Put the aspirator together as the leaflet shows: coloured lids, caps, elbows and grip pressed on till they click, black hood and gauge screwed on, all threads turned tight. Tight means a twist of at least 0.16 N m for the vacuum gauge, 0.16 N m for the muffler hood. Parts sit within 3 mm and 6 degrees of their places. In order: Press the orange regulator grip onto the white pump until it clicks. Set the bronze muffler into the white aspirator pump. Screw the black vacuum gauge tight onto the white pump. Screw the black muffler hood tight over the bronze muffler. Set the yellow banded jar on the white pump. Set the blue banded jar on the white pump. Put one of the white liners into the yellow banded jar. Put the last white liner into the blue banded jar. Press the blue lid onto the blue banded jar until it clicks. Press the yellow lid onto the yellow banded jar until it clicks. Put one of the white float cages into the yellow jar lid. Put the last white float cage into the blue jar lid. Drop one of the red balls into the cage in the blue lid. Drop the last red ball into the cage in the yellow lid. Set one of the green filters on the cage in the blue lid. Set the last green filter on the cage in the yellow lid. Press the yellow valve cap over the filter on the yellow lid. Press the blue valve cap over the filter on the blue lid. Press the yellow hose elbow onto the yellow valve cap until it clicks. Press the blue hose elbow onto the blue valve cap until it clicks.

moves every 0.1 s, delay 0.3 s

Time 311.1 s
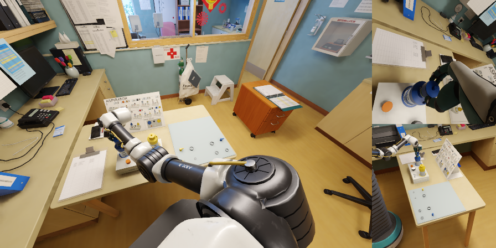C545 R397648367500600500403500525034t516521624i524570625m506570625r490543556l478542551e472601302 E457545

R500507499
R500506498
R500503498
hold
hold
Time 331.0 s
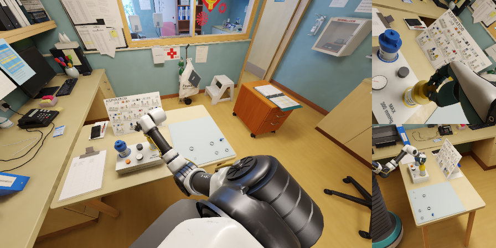C545 R445648379499600500431500573009t515534624i524558625m506559625r490542556l478542551e502624298 E457545

R492501503
R495503501
R498504500
R503504497
R507502495
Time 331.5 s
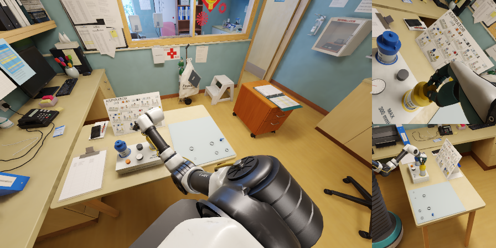C545 R442649381500600500431500573009t515535624i525558625m505559625r489542556l478542551e500623299 E457545

R509502493
R508502494
R505501495
R502501497
hold
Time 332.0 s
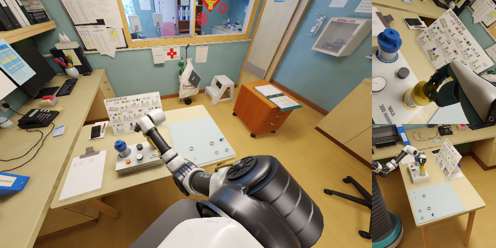C545 R443650380499600500431499573009t515535624i525558625m505559625r489542556l478542551e501624299 E457545

hold
Rt500508498i499496499m500496499
R500500499t501500500i500500501m500499500
Rt500498500i500502500m500502500
R500499499t500496500i500504500m500504500
R500496498t500491500i501513500m500511500r500499502l500499501
R500491498t500489500i500513500m500513500r500498506l500500503
R501484498t500493500i499508500m501508500r500499505l500499503
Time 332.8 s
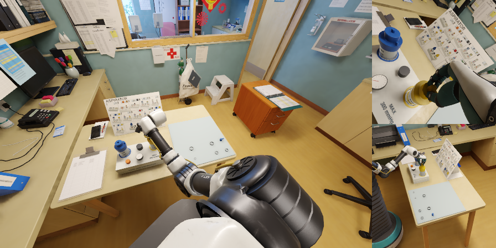C545 R444651379499600500431500573012t515532625i525559626m505560625r489542556l478542551e502625298 E457545

R503479498500499500500i499502499m501502500r500499503l501498506
R504480498501497500500r500500502
R504486498l501500503
R503492498500498499500r500500502l500500502
Rr500500502
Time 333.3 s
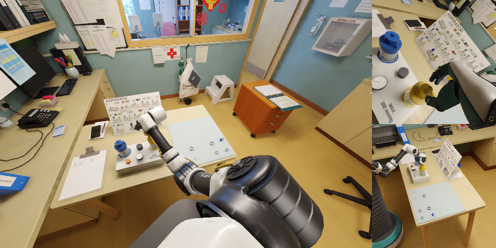C545 R445645379499600500431500572033t515523625i524571625m506571625r490541561l478540556e502624299 E457545

hold
R500499498r500500502l501500501
Rr500500502
R501496498t500498500i500502500m500502500
R504490499
R514486501r500500501
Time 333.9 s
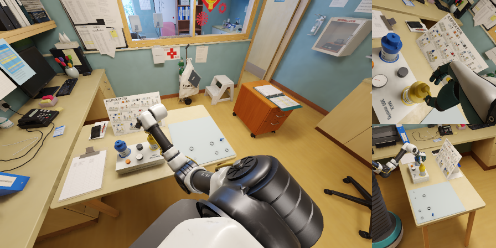C545 R446642379500600500429500570033t515523625i524571625m506571625r490540564l478539559e503624300 E457545

R529487504500501501500
R543495507500503500500
R551502509500503500500
R554509508500503500500
R554513508500503500500
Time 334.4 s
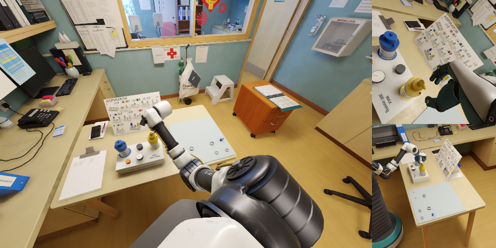C545 R454639380499600500430499571037t515521625i524573625m506573625r490540566l479540559e508624302 E457545

R554515508500503500500
R553516508500503500500
R552516508500504500500
R553518508499504500500
R553517509500503500500
